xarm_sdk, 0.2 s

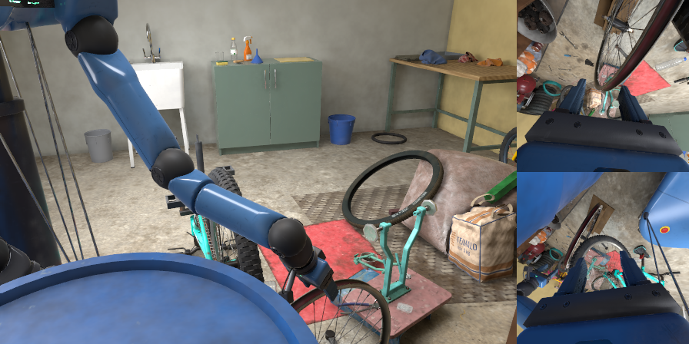R 335 -17 710, 20 55 -81, -84 -33 -43, 60. L 617 412 672, 2 53 -85, -100 3 0, 60. Base. Camera 1033 -219 1270, -64 67 -38, 73 69 -2
right.set_servo_cartesian([334.8, -16.8, 709.9, -152.0, 23.0, -56.8])
right.set_gripper_position(543)
left.set_servo_cartesian([617.1, 411.9, 672.3, -179.8, 32.2, -91.3])
left.set_gripper_position(543)
base.move(0.0, 0.0, 0.0)

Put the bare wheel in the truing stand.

right.set_servo_cartesian([334.9, -17.0, 709.7, -151.9, 23.0, -56.8])
left.set_servo_cartesian([616.5, 412.8, 671.5, -179.8, 32.2, -91.5])
base.move(0.0, -0.1, 0.0)
